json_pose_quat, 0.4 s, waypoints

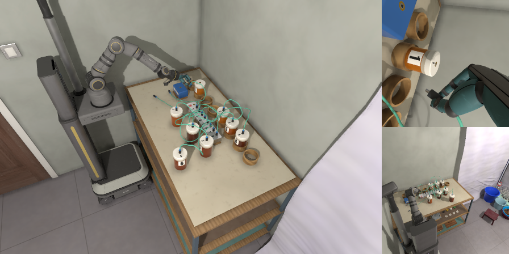R 639 -151 191, 52 -58 -63, 76 64 5, 3, tips 17 27 104, 13 47 106, 5 38 53. Base. Camera 58 -1353 1187, 30 61 -73, 90 -43 0
{"arm": {"position": [0.639, -0.151, 0.191], "rotation": [0.400, 0.390, 0.814, -0.162], "gripper": 0.003, "thumb": [0.017, 0.027, 0.104], "index": [0.013, 0.047, 0.106], "middle": [0.005, 0.038, 0.053]}, "base": [0.000, 0.000, 0.000]}

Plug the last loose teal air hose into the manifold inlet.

{"arm": {"position": [0.642, -0.196, 0.116], "rotation": [0.410, 0.367, 0.807, -0.214], "gripper": 0.000, "thumb": [0.017, 0.050, 0.095], "index": [0.018, 0.022, 0.095], "middle": [0.005, 0.037, 0.053]}}
